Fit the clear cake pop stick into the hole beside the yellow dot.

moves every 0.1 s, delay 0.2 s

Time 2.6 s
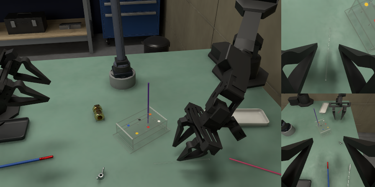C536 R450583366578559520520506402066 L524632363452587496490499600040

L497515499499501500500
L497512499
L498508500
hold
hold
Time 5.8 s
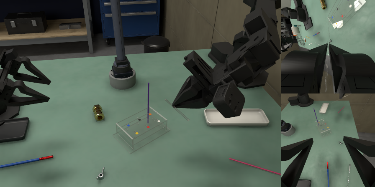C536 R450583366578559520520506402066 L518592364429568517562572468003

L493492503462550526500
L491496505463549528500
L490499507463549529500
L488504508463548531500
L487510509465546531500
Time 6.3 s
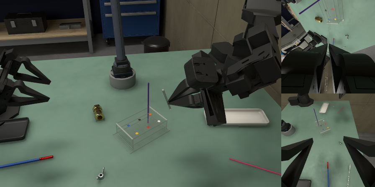C536 R450583366578559520520506402066 L516591365427558535496548413003

L485519511473538527500
L484526513482528520500
L485523512490516512500
L487516510494508507500
L490507507
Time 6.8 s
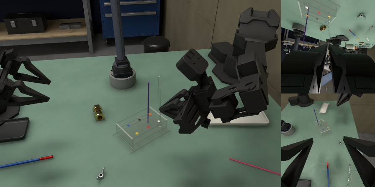C536 R450583366578559520520506402066 L511600368432550553440503420003

L493503504498501502500
L495498502
L496495502498500501500
hold
hold
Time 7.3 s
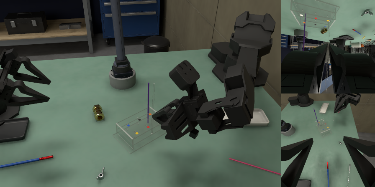C536 R450583366578559520520506402066 L508605370432550554437498423003

L498492501
hold
hold
L490494508
L482498515
L474499522
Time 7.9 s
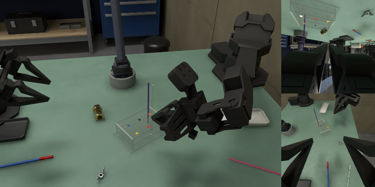C536 R450583366578559520520506402066 L508607370432550554437499422003

L471494524
L474487522496500503500
L479482518
L486478512
hold
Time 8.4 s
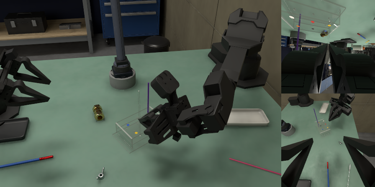C536 R450583366578559520520506402066 L499615378433549556437502422003

L494473502
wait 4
L496470502
L496467503496500505500
L496464504496500506500
L496463504496499506500
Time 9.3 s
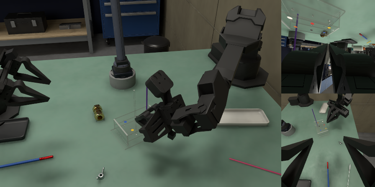C536 R450583366578559520520506402066 L498616380433549556437502422003

L496463503
L496465503495500506500
hold
L498470502
hold
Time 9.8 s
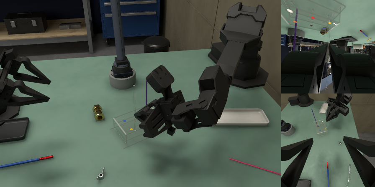C536 R450583366578559520520506402066 L497612381431547556437501422003

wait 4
L497472503
L495472505495501505500
L495472505
L495472504
L496473503
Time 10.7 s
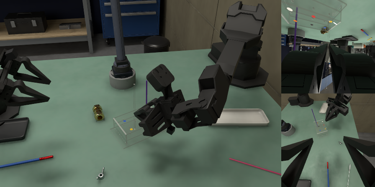C536 R450583366578559520520506402066 L497612382431546556437500422003

L496474502495499504500
L496475502
hold
L497474501
hold
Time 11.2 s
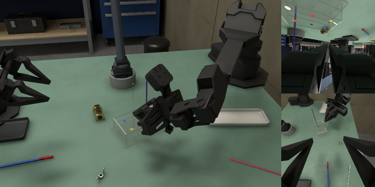C536 R450583366578559520520506402066 L496613382431546556437500422003

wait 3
L498475501494500505500
L498477501
L499479500494500505500
L500483498494499505500
L500498498497499503500
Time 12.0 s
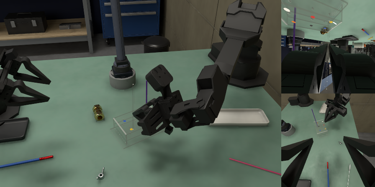C536 R450583366578559520520506402066 L496613383431546555437498422003

L500512498500499501500
L500518498
L501522499
L502525499
L503529499
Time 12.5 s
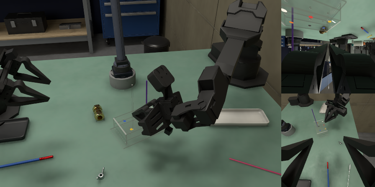C536 R450583366578559520520506402066 L496613382428544554438495422003

L504532499
L504535499
L504537500
L505538500
hold
